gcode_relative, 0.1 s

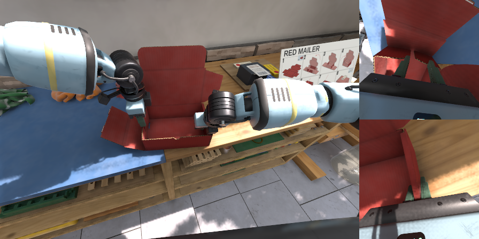R 546 -138 22, 42 1 -91, 0 -100 -1, 9. L 563 104 84, 12 1 -99, 99 7 12, 47. Base. Head -5 49. Camera 210 -6 461, 66 -6 -75, -8 -100 0

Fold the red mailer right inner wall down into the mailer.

T1 G91 G1 X0.0 Y0.0 Z0.0 A0.0 B0.0 C0.0 S8.0
T2 G91 G1 X-0.5 Y1.5 Z12.2 A-0.1 B0.1 C-1.0 S57.9
